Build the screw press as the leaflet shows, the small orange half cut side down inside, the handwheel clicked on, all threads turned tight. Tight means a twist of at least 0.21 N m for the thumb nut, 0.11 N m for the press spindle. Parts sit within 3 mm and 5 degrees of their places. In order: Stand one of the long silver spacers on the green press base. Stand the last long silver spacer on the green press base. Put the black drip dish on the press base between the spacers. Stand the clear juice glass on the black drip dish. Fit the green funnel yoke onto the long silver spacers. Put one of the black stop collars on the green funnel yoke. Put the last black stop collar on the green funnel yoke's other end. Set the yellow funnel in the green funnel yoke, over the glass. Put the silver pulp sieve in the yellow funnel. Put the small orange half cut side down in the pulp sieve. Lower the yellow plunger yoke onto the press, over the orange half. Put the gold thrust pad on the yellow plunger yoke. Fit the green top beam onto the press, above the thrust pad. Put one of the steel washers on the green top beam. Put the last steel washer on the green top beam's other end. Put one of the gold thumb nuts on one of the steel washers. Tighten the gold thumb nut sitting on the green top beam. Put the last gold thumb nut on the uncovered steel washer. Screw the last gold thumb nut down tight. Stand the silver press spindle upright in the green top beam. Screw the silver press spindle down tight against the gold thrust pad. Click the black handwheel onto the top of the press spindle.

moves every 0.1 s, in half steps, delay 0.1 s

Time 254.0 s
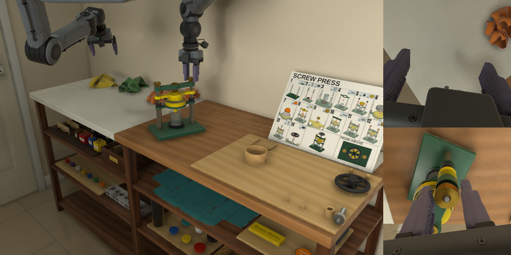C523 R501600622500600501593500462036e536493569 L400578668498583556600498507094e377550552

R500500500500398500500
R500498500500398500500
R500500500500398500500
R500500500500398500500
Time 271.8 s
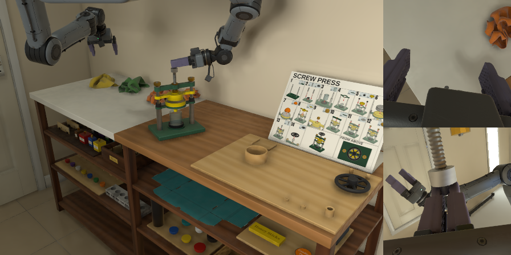C523 R480579614401516498502499400021e547515551 L400578668498583556600497507094e377550552

hold
hold
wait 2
R500500500500500498500
R500502500500500492500
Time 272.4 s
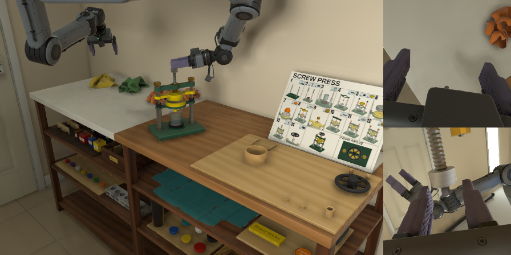C523 R480580614401517498502499400040e547515551 L400578668498583556600497507094e377550552

R498504500501500484500
R496506500499500474500
R494508500500500468500
R496510500500500464500
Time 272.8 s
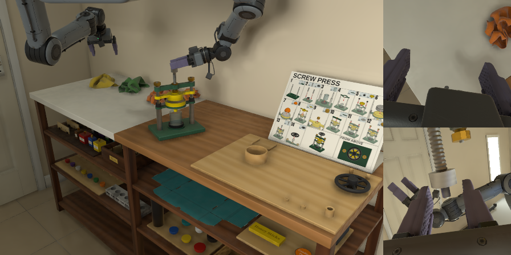C523 R480581614405531498501499400040e552514549 L400578668498583556600497507094e377550552

R498510500500500462500
R500510500500500464500
R500510500500500464500e512474507
R500510500500500462500
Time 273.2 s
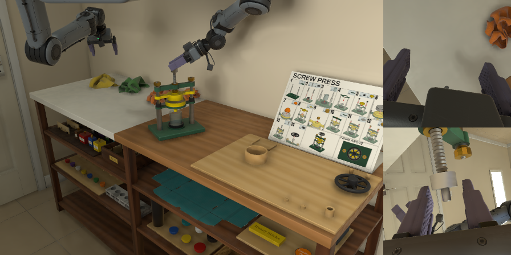C523 R479583614417556499501499400040e555509549 L400578668498583556600497507094e377550552

R502510502502500462500
R502510500500498464500
R502508498500498464500
R504508500500500464500
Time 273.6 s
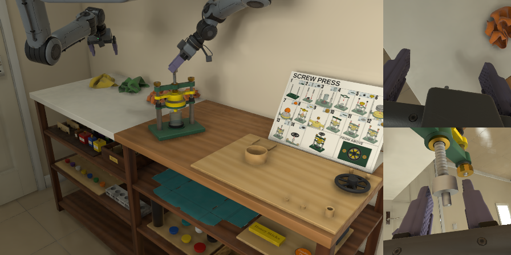C523 R480585614436577499502499400040e554504553 L400578668498583556600498507094e377550552

R506508500500500464500
R506506500500500462500
R506506500500500462500
R506506500500500464500
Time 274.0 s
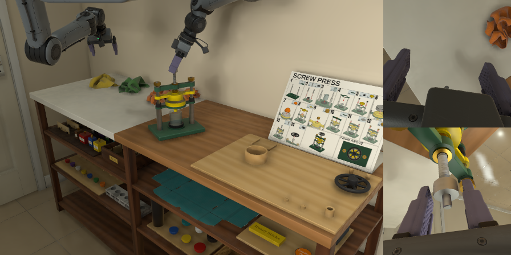C523 R481587614460592499501500400040e549500559 L400578668498583556600498507094e377550552

R506504498500500464500
R508502498500498462500
R508502500502498464500
R506502500502500470500e456474532
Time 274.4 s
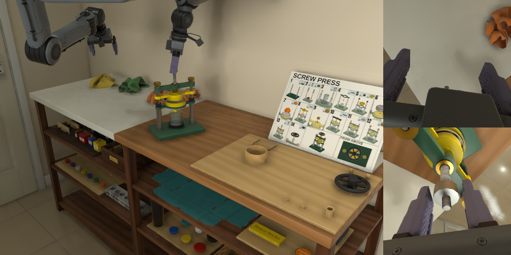C523 R482588614487599500502500400040e540496566 L400578668498583556600498507094e377550552

R504500500499494478500e462466528
R504500500501454490500
R502500500500412498500
R502500498500396498500e491472512
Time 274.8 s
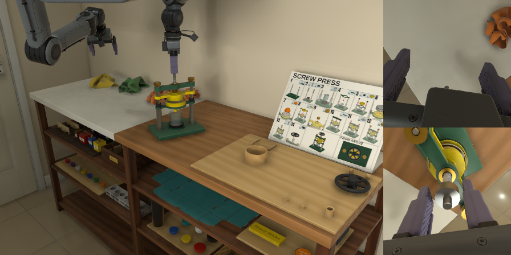C523 R484588614500600500525500403040e535490570 L400578668498583556600498507094e377550552

R498500500500394500500
R498500500500392502500
R500500500500392500500
R500498500500392500500
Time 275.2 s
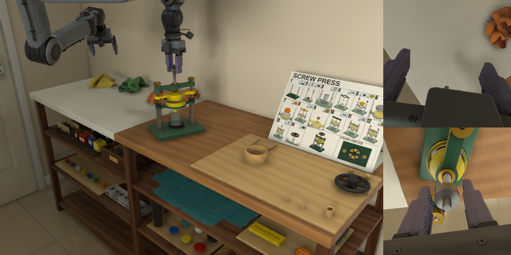C523 R484588614500600500588500452040e533484572 L400578668498583556600497507094e377550552

R498500500500400502460
R500500500500438500500
R500500500500476500500
hold
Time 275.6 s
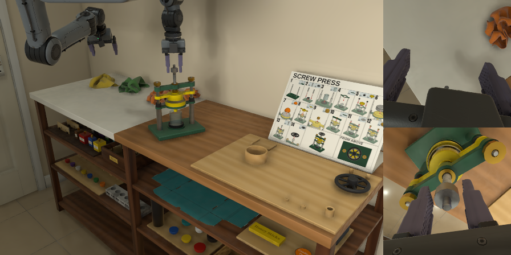C523 R483588614500600500600500509040e532481573 L400578668498583556600497507094e377550552

hold
hold
hold
hold
R500500500500544500500
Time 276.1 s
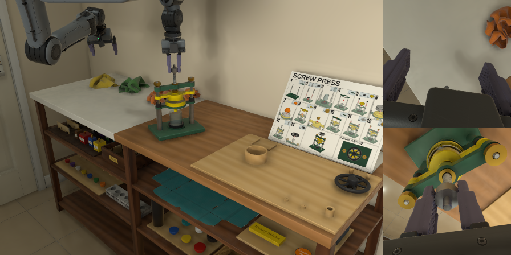C523 R483588614500600500599500510029e532481573 L400578668498583556600497507094e377550552

R500500500500590500500
R500500500500604500500
R500500500500604500500
R500500500500604500500
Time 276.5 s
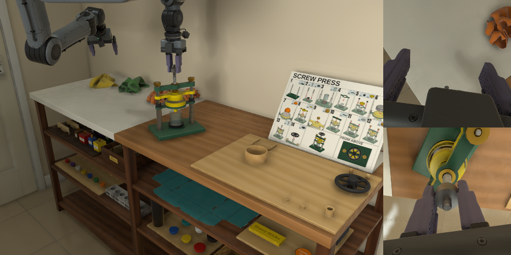C523 R483588614500600500581500441029e534487571 L400578668498583556600497507094e377550552

R500500500500604500500
R500500500500606500500e502522494
R500500500500606500500
R500500500500604500500e498506500
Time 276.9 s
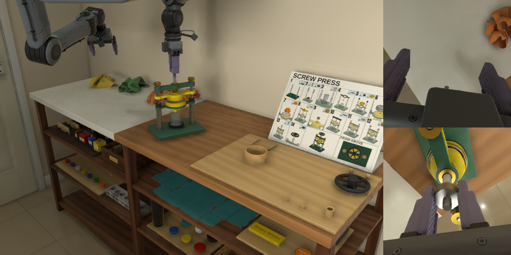C523 R483588614500600500514500401029e535493570 L400578668498583556600497507094e377550552

R500500500500604500500e500500500
R500500500500604500500e498498502
R500500500500606500500e500500500
R500502500498604500500e498500500
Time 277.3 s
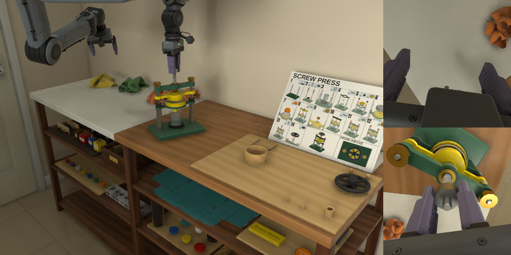C523 R483588614500600500439500421029e535493570 L400578668498583556600497507094e377550552

R500502500498604500500e498498502
R500502500500606500500e498500502
R500502500500606500500
R500502500498604500500e500502498
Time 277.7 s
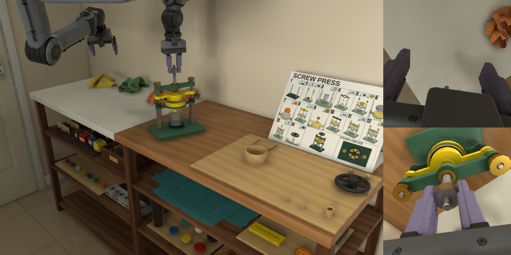C523 R483588614500600500401500489029e535494569 L400578668498583556600497507094e377550552

R500502500500598500510
R500502500500560500508
R500500500500520500500
R500500500500504500500
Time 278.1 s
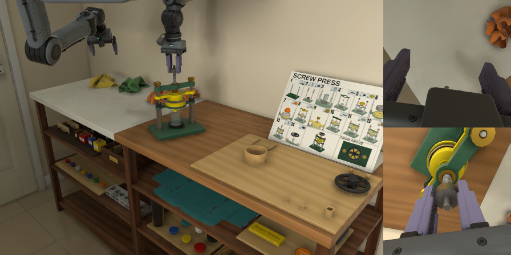C523 R483588614500600500406500535038e535494569 L400578668498583556600498507094e377550552

R500500500500492500500
R500500500500454500500
R500500500500414500500e495476510
R500500500500396500500
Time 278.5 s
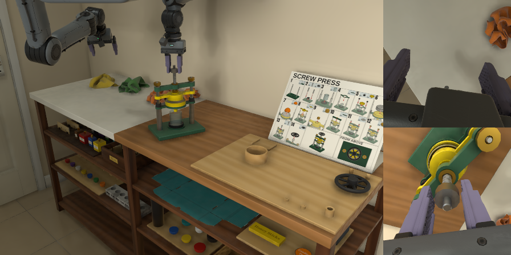C523 R483589614500600500400500502037e535492570 L400578668498583556600497507094e377550552

R500500500500392500500
R500500498500392500500
R498500500500392500500e493468510
R500500500500392500500
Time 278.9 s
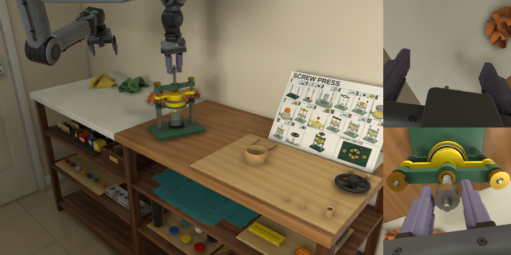C523 R483589614500600500430500428037e534486572 L400578668498583556600497507094e377550552

R500498500500394500500
R500498500500394500500e485466511
R500500500500392500500
R500500502500392500500
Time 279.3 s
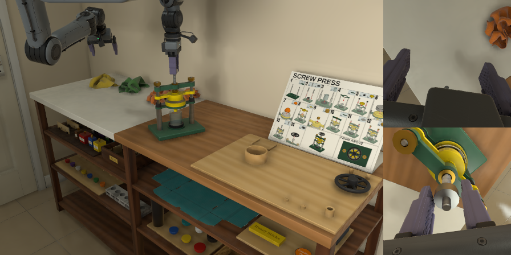C523 R483588614500600500505500400037e531479574 L400578668498583556600497507094e377550552

R500500500500394500500
R500500500500394500500e481468509
R500500500500392500500
R500498500500392500500e488480505
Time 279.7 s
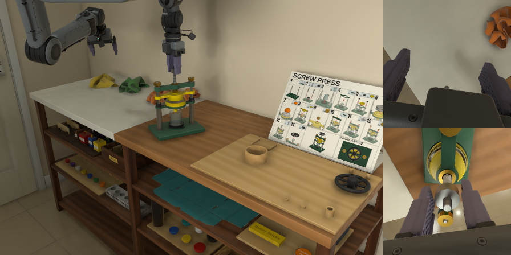C523 R483589614500600500576500436037e527472576 L400578668498583556600498507094e377550552

R500498500500392500500e500500502
R500500500500394500500e502504500
R500502500500394502500e498496502
R500500500500392500500e498496500 Le500496500
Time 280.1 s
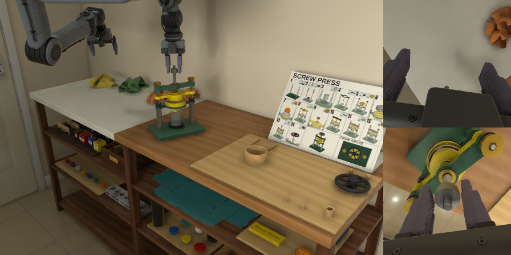C523 R483589614500600500599500512037e526472576 L400578668498583556600497507094e377550552

R500500500500392500500e500502500
R500500498500392500500e500498500
R500500500500392500500e500498500 Le500502498
R500500500500394500500e500500500
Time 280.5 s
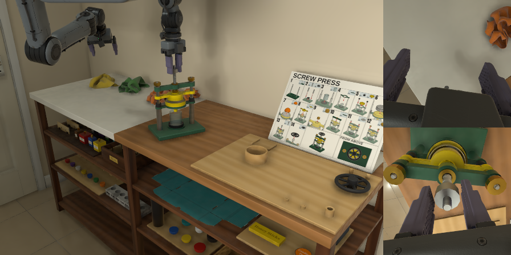C523 R483588614500600500559500581037e526471576 L400578668498583556600497507094e377550552

R500500500500394502500e502502498 Le500504502
R500500500500392500500e500500500
R500498502500392500500e498500502
R500500500500392500500
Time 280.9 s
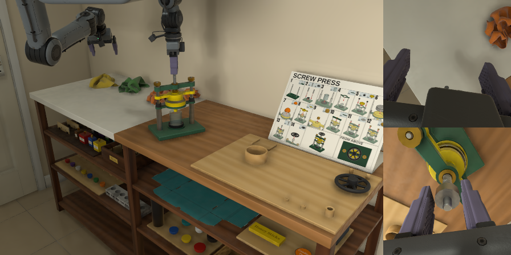C523 R483588614500600500481500598037e526471576 L400578668498583556600498507094e377550552

R500500500500400500463
R500500500500438500500
R500500500500478500500
R500500500500496500500
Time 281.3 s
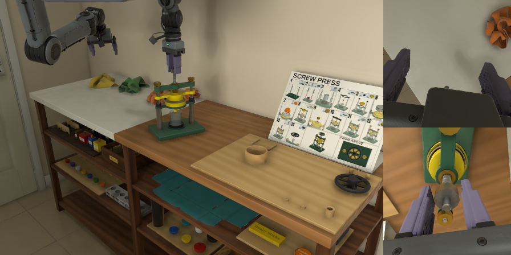C523 R484588614500600500437500578030e524468577 L400578668498583556600497507094e377549552

hold
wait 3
R500500500500544500500
R500500500500588500500
R500500500500604500500
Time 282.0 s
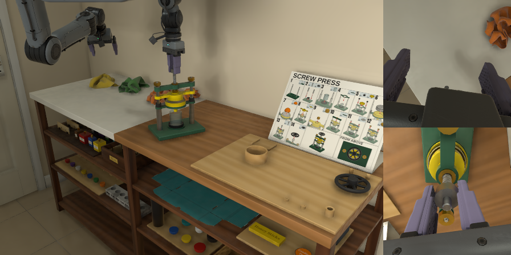C523 R484589614500600500456500590029e526471576 L400578668498583556600497507094e377550552

R500500500500604500500
R500500500500604500500
R498500500500606500500
R500500500500606500500
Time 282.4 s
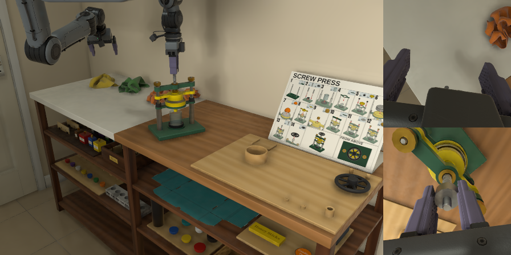C523 R484589614500600500534500594029e530478574 L400578668498583556600497507094e377550552

R500500500500604500500
R500500500500604500500
R500502500500604500500
R500502500500604500500
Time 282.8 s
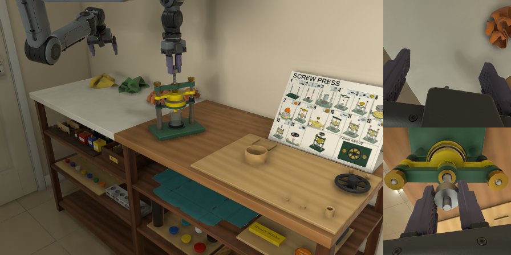C523 R483589614500600500591500541029e533485572 L400578668498583556600497507094e377549552

R500502500500604500500
R500502500500606500500
R500502500500606500500e502524494
R500502500500604500500
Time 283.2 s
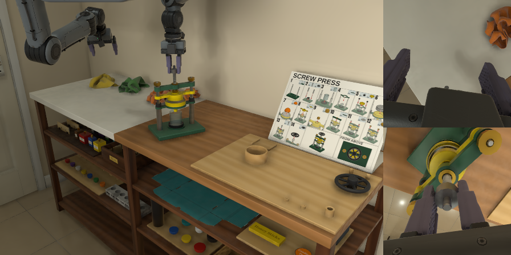C523 R483589614500600500593500463029e534491570 L400578668498583556600497507094e377550552

R500502500500604500500e502512496
R500502500500604500500e498506500
R500502500500604500500e500500500
R500502500500604500500e498504500
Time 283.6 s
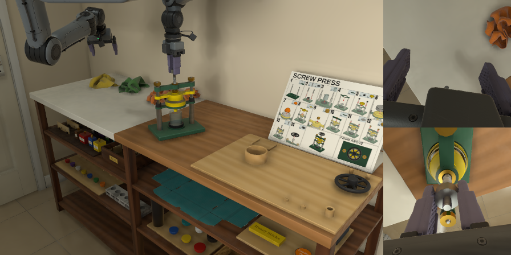C523 R483589614500600500539500408029e535493570 L400578668498583556600497507094e377550552

R500502500500604500500e500500500
R500502500500606500500e498500502
R500502500498606500500e496502502
R500502500500604500500e500506498
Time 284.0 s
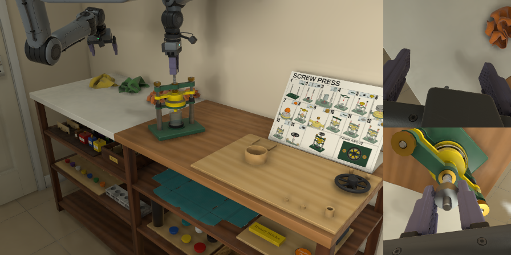C523 R483589614500600500461500408029e535493570 L400578668498583556600497507094e377550552

R500502500500604500500e500500500
R500502500498606500500e496500502
R500502500500606500500e498498502
R500502500500604500500
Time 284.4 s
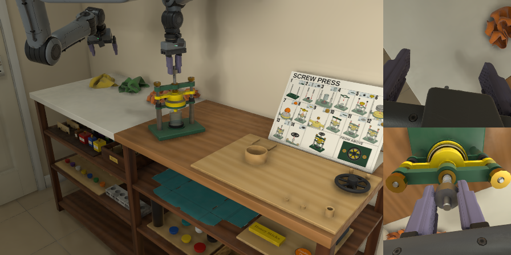C523 R483589614500600500407500464029e534493570 L400578668498583556600497507094e377550552

R500502500500596500510
R500502500500560500508
R500502500500522500500
hold
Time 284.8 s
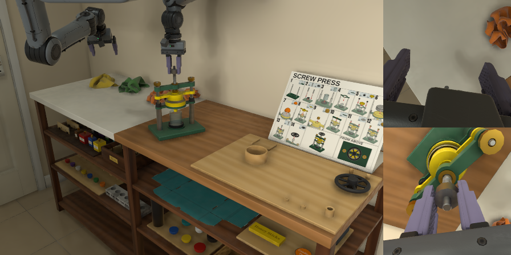C523 R483589614500600500402500519036e535497568 L400578668498583556600497507094e377550552

R500500500500492500500
R500500500500454500500e500482506
R500500500500412500500
R500498500500394500500
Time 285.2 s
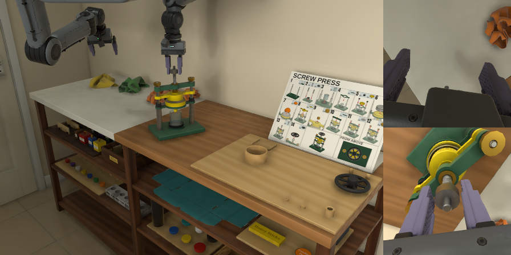C523 R484590614500600500400500496037e534494570 L400578668498583556600497507094e377550552

R498498498500392500500
R500500500500392500500e493470512
R500500500498394500500
R500498500500394500500
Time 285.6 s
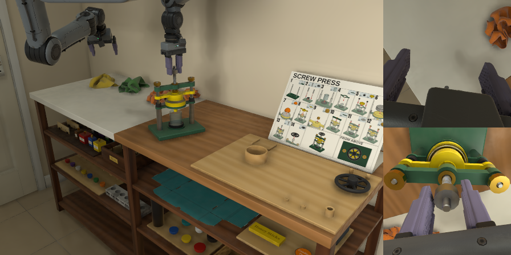C523 R484590614500600500435500424037e533488572 L400578668498583556600497507094e377550552

R500500500500392500500
R500500500500392500500e489466509
R500500500500392500500
R500500500500392500500
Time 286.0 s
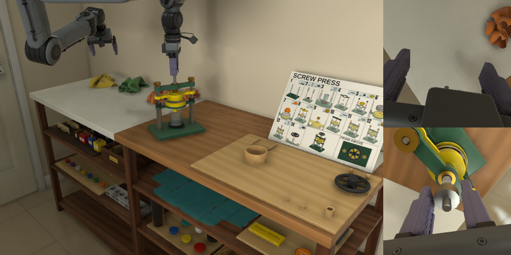C523 R483590614500600500511500401037e531481574 L400578668498583556600498507094e377550552

R500500500500394500500e483466509
R500498500500394500500
R500500500500392500500
R500502500500392502500
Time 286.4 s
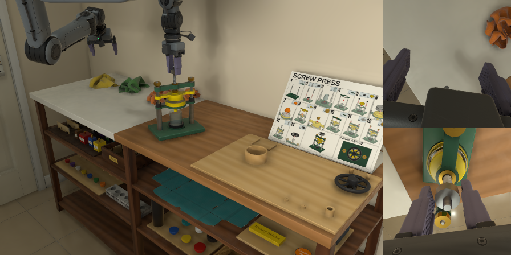C523 R483590614500600500580500440037e527474576 L400578668498583556600497507094e377550552

R500500500500394502500e494486504
R500498500500394500500e498498502
R500500500500392500500e500504502
R500500500500392500500e500504502
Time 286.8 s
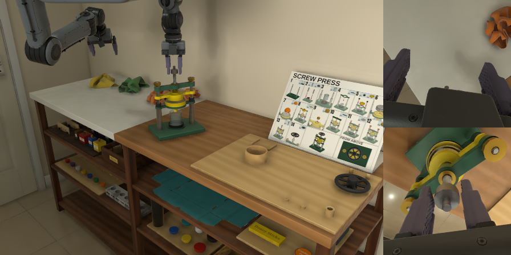C523 R483589614500600500598500518037e526472576 L400578668498583556600498507094e377550552

R500500498500392500500e500502502
R500500500500392500500e500500498
R500500502500392500500e500502500
R500500500500392502500e502502502
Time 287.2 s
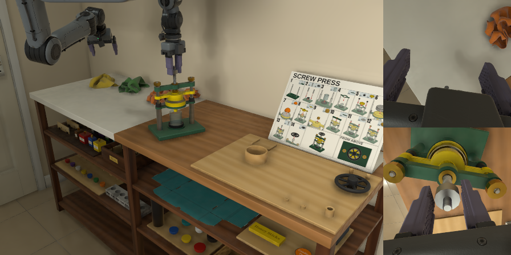C523 R484590614500600500554500584037e526473576 L400578668498583556600497507094e377550552

R500500498500392502500e502500502
R500498502500394500500e498500502
R500502500500394500500
R500500500500392500500
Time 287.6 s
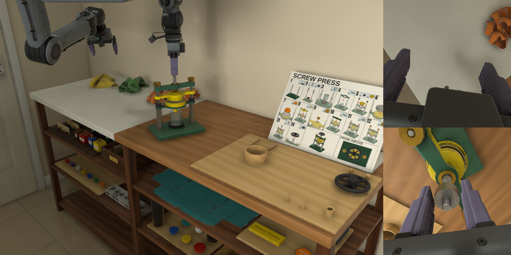C523 R483590614500600500475500597037e526471576 L400578668498583556600498507094e377550552

R500498500500398500463
R500498500500436500500
R500500500500478500500
hold
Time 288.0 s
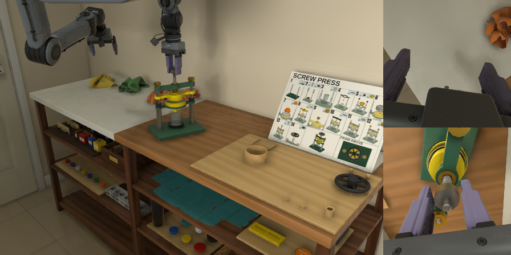C523 R484589614500600500425500566029e522467577 L400578668498583556600498507094e377550552

hold
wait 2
R500502500500544500500
R500502500500590500500
R500502500500608500500
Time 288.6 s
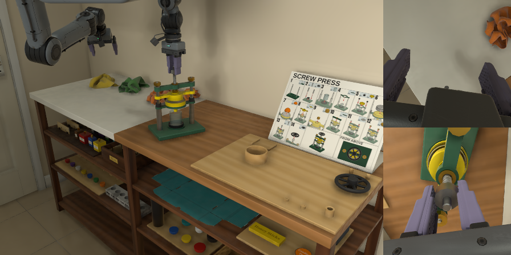C523 R484589614500600500442500581029e524470576 L400578668498583556600497507094e377550552

R500502500500608500500
R500502500500608500500
R500502500500608500500
R498502500500608500500
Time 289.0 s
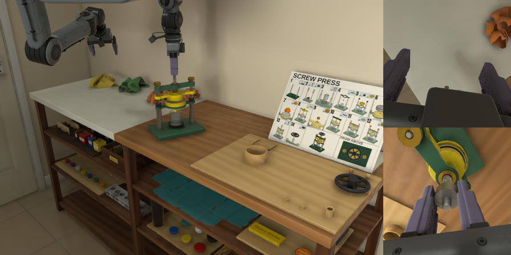C523 R484590614500600500520500598029e529477575 L400578668498583556600497507094e377550552

R500502500500608500500
R500502500500608500500
R500502500500606500500
R500502500500606500500
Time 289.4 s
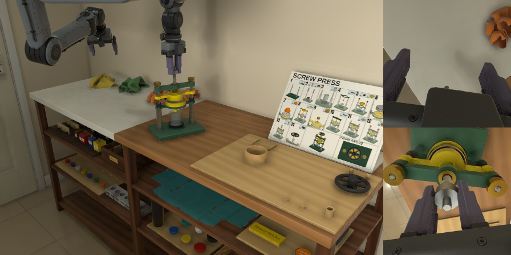C523 R483590614500600500585500552029e533485572 L400578668498583556600497507094e377550552

R500502500500608500500
R500502500500608500500e502524494
R500502500500608500500
R500502500500608500500
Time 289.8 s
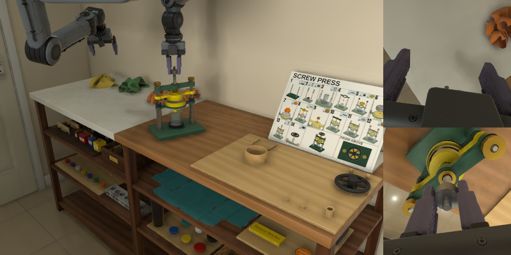C523 R483590614500600500596500473029e534491570 L400578668498583556600497507094e377550552

R500502500500606500500
R500502500500606500500e498512498
R500502500498608500500e496500502
R500502500498608500500e498498502
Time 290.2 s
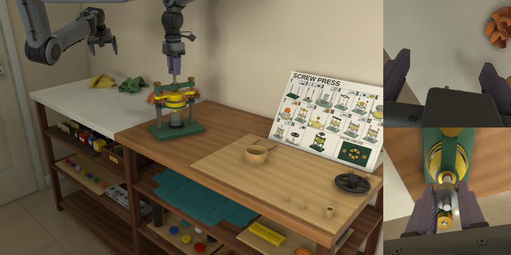C523 R483590614500600500546500411029e534494569 L400578668498583556600497507094e377550552

R500502500500608500500e498506500
R500502500498606500500e498502500
R500502500498606500500e498494502
R500502500500606500500e500500500
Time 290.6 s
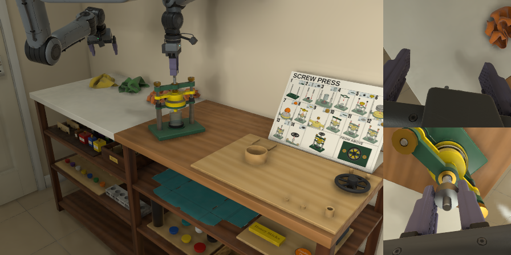C523 R483590614500600500467500406029e534494569 L400578668498583556600497507094e377550552

R500502500500608500500e498500502
R500502500498608500500
R500502500498608500500e498502500
R500502500500608500500
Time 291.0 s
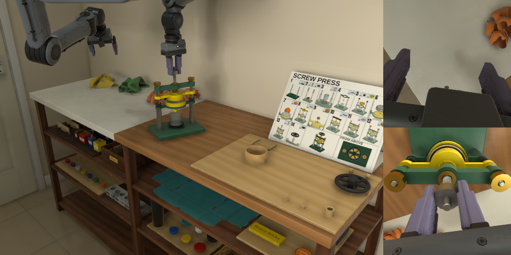C523 R483590614500600500408500460029e534495569 L400578668498583556600498507094e377550552

R500502500500600500510e498514496
R500502500500562500508
hold
hold
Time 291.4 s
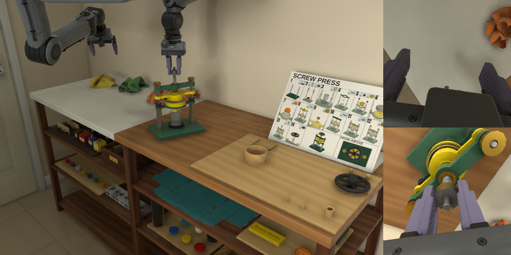C523 R483590614500600500401500517029e534496569 L400578668498583556600497507094e377550552

R500502500500500500500
hold
R500500500500492500500
R500500500500454500500
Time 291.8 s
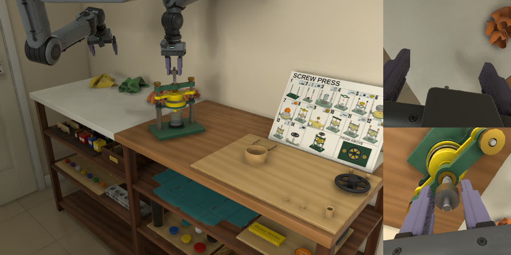C523 R483591614500600500401500517037e534497569 L400578668498583556600497507094e377550552

R500500500500414500500
R500500500500396500500e497472510
R500498500500392500500
R498498500500392500500
